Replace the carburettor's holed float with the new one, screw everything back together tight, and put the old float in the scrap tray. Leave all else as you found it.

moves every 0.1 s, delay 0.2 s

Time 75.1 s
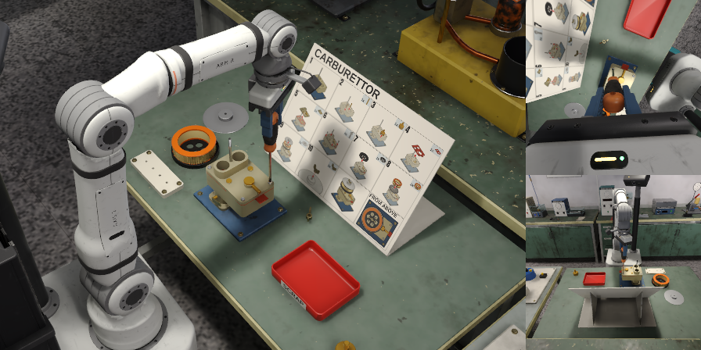C547 R504752523500600500465500406031e435689460

R500502502501436501500
R500502503500436501500
R499502502500437500500
R498502502501437500500
R498502501501437501500
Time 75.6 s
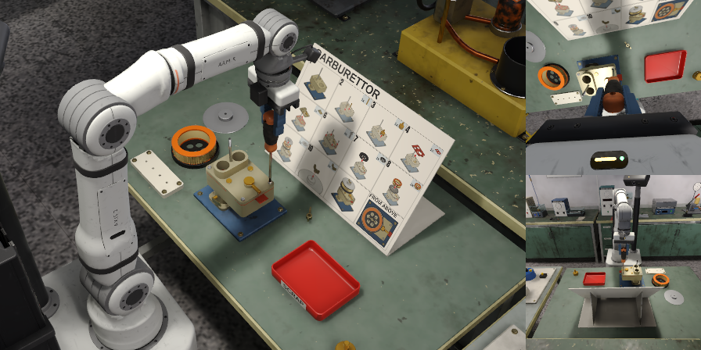C547 R504752524500600500566500425031e436689461

R499502501500436501500
R498502501500436501500
R498502501500436501500
R498502500501437501500
R498502500500437501500
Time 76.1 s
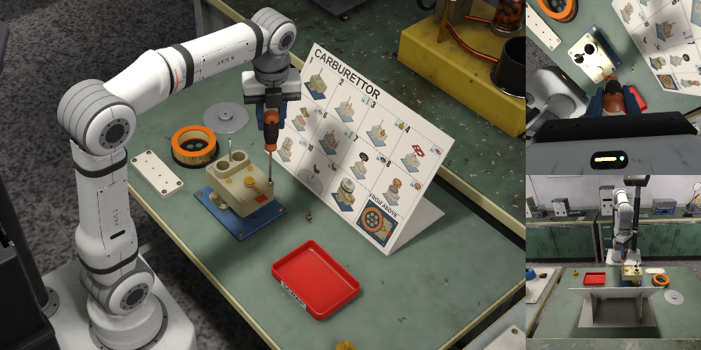C547 R503752524500600500597500523031e436689461

R498502499501437501500
R498502499501436501500
R499502498501436501500
R499502498500436501500
R499502499500441501500
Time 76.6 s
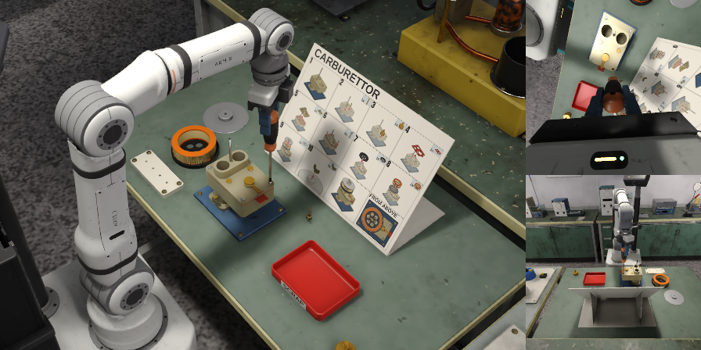C547 R503752524500600500526500596031e435689460

R500502499500461501500
R500502500500483501500
hold
hold
hold
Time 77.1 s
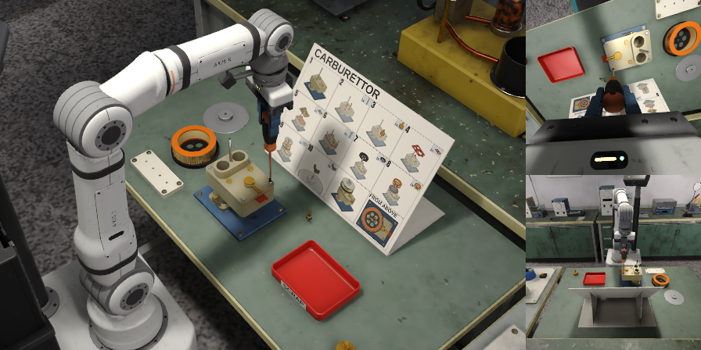C547 R502752523500600500451500587031e434689460

R500499500
R500496500500503500500
R500496501500523500500
R500497501500546500500
R500499502500559500500
R501499502500562500500
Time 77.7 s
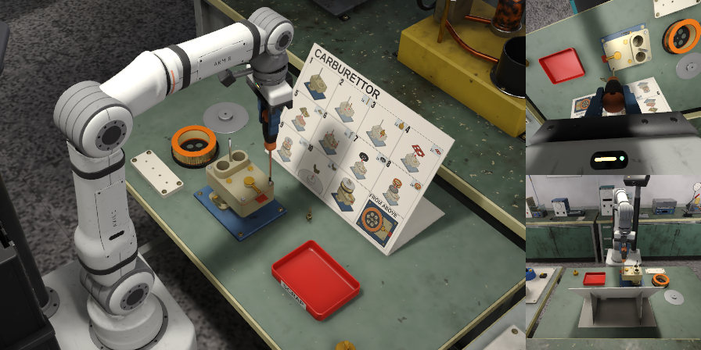C547 R502751523500600500461500592031e434689460

R501500502500562499500
R502500501499562500500
R501500501499562500500
R502500501500563500500
R502500500500563499500
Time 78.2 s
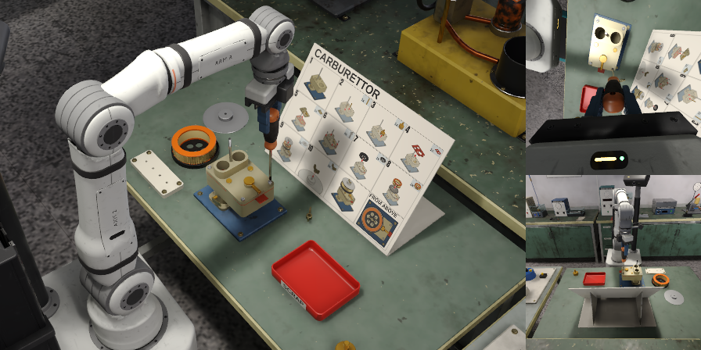C547 R503750524500600500560500580031e435689461

R502499499500562500500
R502499499499562500500
R502499499499562500500
R501500499499563499500
R501500498500563499500
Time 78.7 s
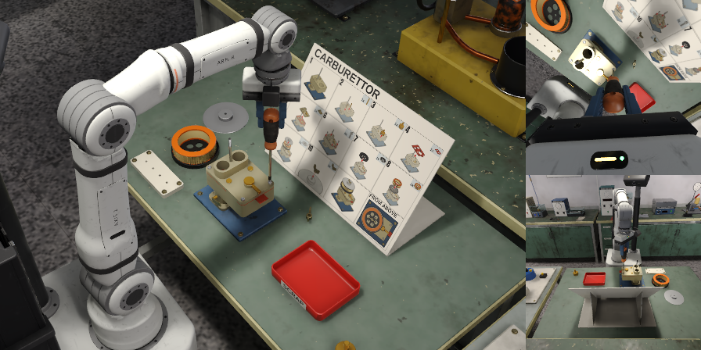C547 R504750524500600500599500485031e436689461

R500500498500562500500
R501499498500562500500
R500499498500562500500
R499499498500563499500
R499500498500562499500
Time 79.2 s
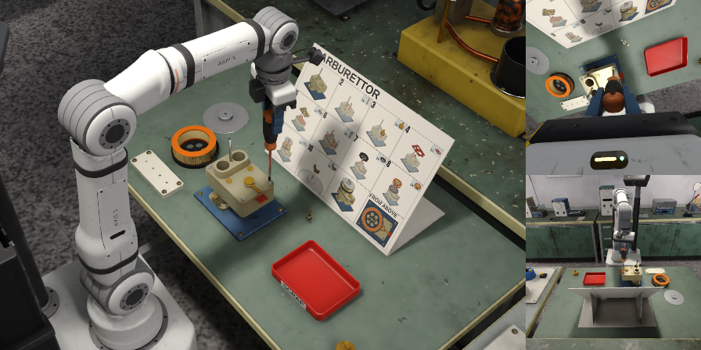C547 R504751523500600500533500406031e436689461

R499500498499562500500
R498500499500562500500
R498500499500559500500
R498503499500539500500
R500506499500512500500
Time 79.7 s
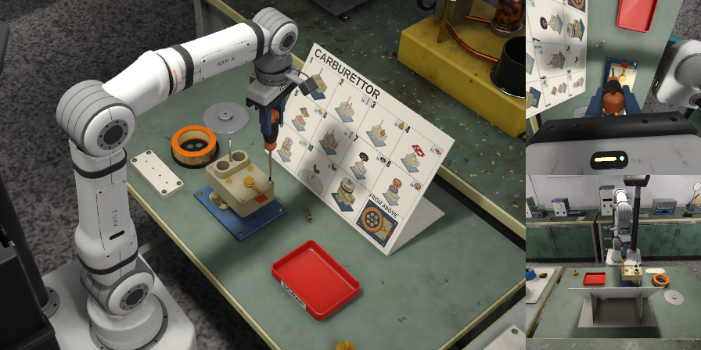C547 R504750523500600500432500426031e435689460

R501505500500479500500
R501502501500454500500
R502502502500440501500
R502502502500437501500
R501502502500437500500
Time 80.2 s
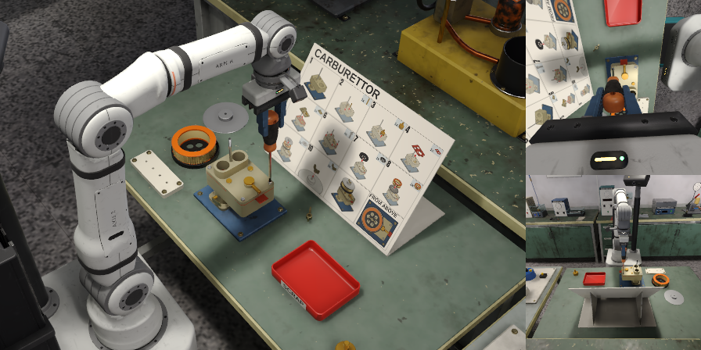C547 R504751522500600500429500430031e435689460

R500502502500437500500
R500502502500436501500
R501502502500436501500
R500502502500436501500
R499502502500437501500
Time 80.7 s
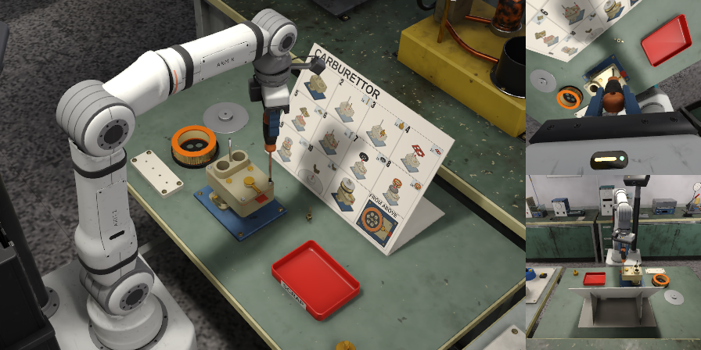C547 R504751523500600500528500404031e435689461

R499502502500437501500
R498502502501436501500
R498502501501436501500
R498502501501436500500
R498502501500437501500
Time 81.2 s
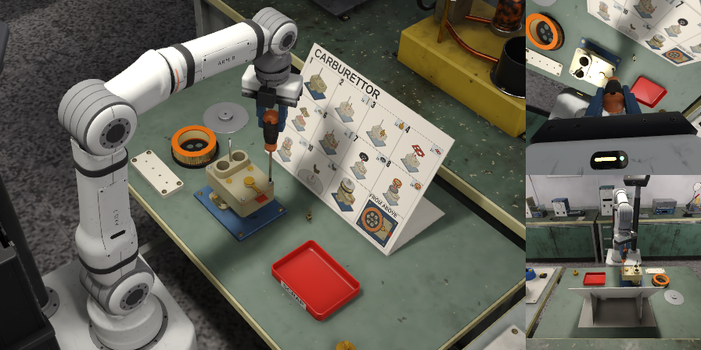C547 R504751524500600500598500480031e436689461

R498502500500437501500
R498502500501437501500
R498502499501436501500
R498502499501436501500
R499502499500436501500
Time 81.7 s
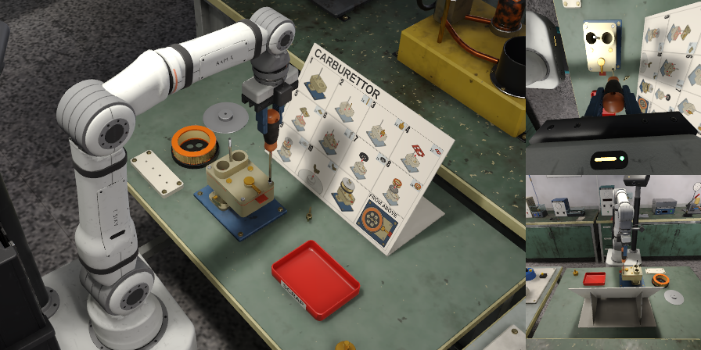C547 R503751524500600500564500577031e435689461

R499502498501437501500
R499502498501441501500
R500502499500460501500
hold
R500502500500496501500
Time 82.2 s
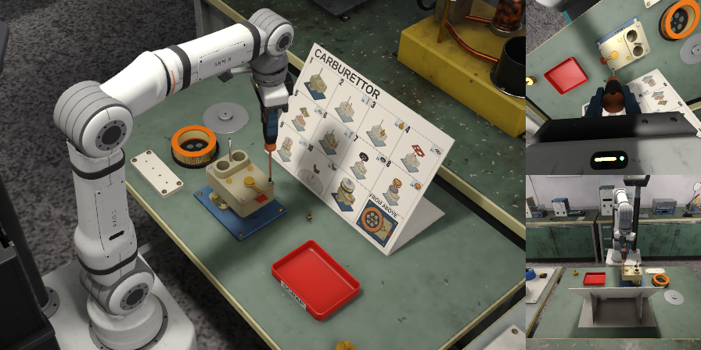C547 R502751523500600500464500593031e434689460

hold
hold
R500499501
R500496501500503500500
R500496501500523500500
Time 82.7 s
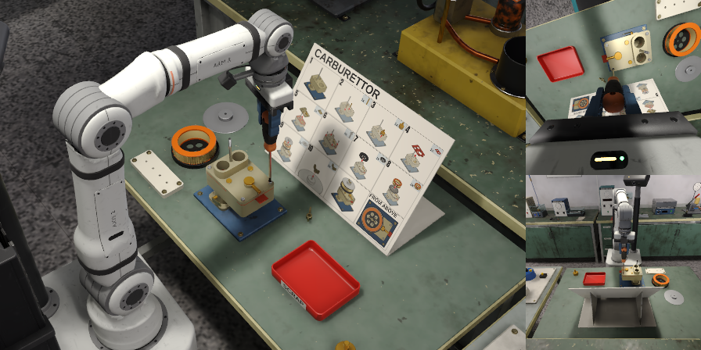C547 R502751523500600500451500587031e434689460

R499497501500546500500
R500499502500560500500
R501499502500562500500
R501500502499562500500
R502500501499562500500
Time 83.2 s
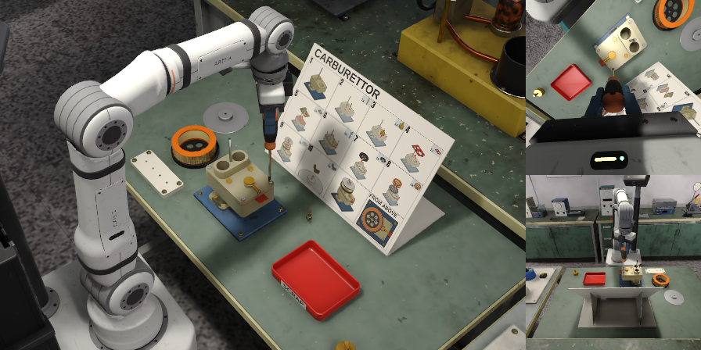C547 R502750524500600500500500600031e435689460

R502500501499562499500
R502499500500562499500
R502499500500563500500
R502500500500563500500
R502500500499562500500
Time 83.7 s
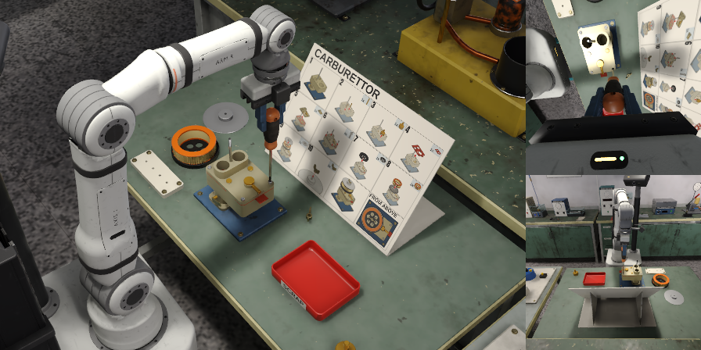C547 R503750524500600500588500547031e435689461

R501500499499562500500
R501499498500562500500
R501499498500563499500
R501499498500563499500
R501500498499562500500
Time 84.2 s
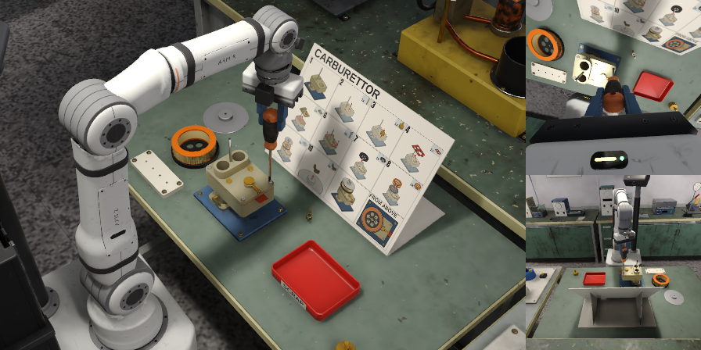C547 R504750524500600500583500445031e436689461

R500500498500562500500
R499500498500562500500
R498499498500563499500
R499500498499563500500
R498500499499562500500
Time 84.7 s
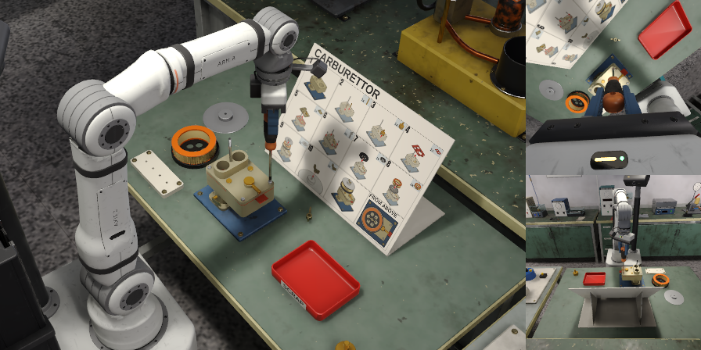C547 R504750523500600500491500400031e435689461

R498501499500558500500
R498503499500538499500
R500505499500512500500
R501504501500479500500
R502502501500453501500
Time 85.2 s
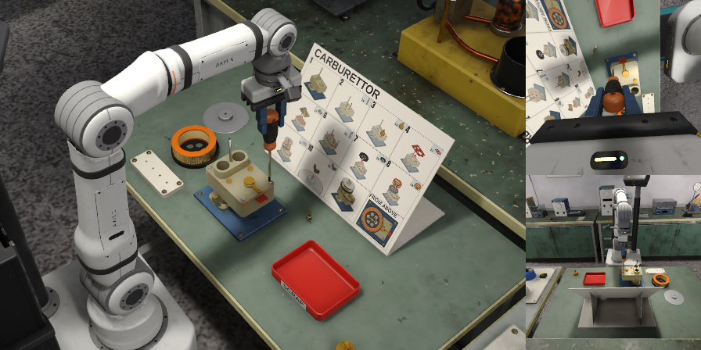C547 R503751522500600500413500451031e435689460

R502502501500439500500
R502502502500436501500
R501502502500436500500
R501502502500435500500
R500502502501435501500
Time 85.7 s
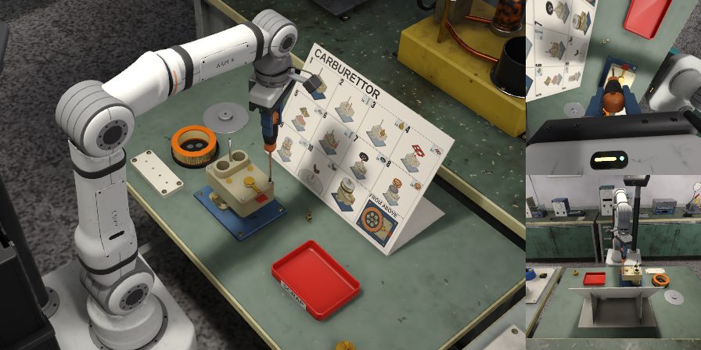C547 R504751523500600500466500406031e435689461

R500502502500435501500
R500502503500436501500
R499502503500436500500
R499502502501435501500
R498502501501435501500
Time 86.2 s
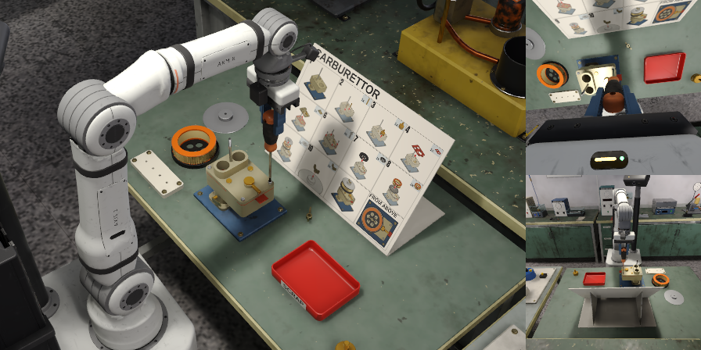C547 R504751524500600500568500427031e436689461

R498502501501435501500
R498502501501435500500
R498502501500435501500
R498502500500436501500
R498502500501436501500
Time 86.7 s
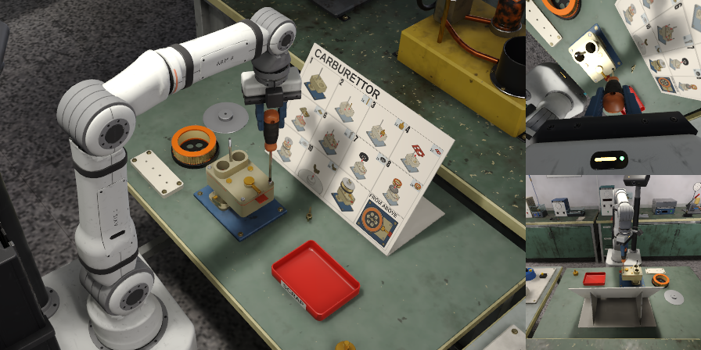C547 R503751524500600500596500528031e435689461

R498502499501435501500
R498502499501435501500
R499502499500439501500
R499502499500460501500
R500502499500482500500
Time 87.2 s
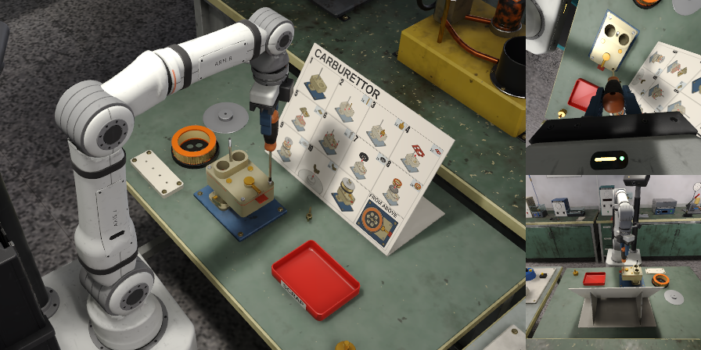C547 R503751524500600500519500598031e435689460

hold
R500502500
R500502500500500501500
hold
hold
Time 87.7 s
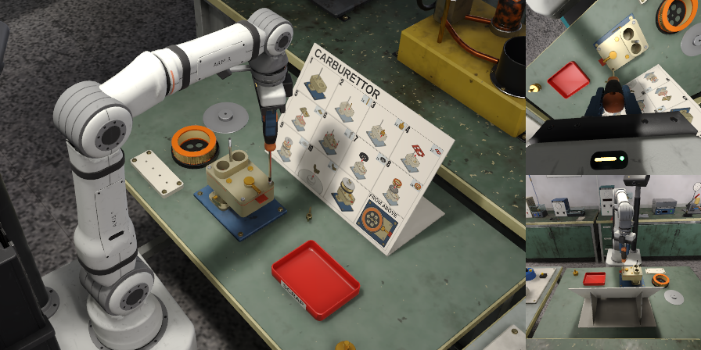C547 R502751523501600500483500599031e434689460

R500498501500501500500
R500494501500507500500
R498490503500527500500
R496489504500548500500
R494490507500560500500
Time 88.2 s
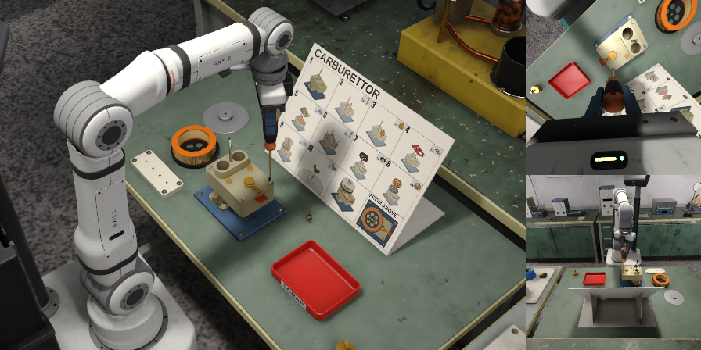C547 R502750524500600500487500599031e434689460

R494491508500562500500
R493492509499563500500
R492493510499563500500
R492495511500563500500
R492496510500563500500
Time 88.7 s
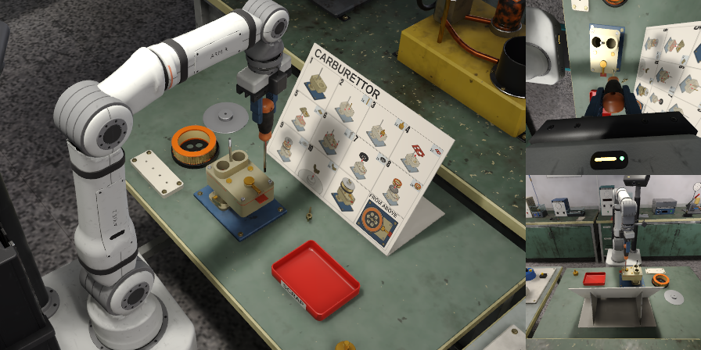C547 R500746527500600500573500568031e435689460

R492496510500563500500
R491496511499563500500
R491497511500563500500
R491498511500563499500
R492498511500563499500
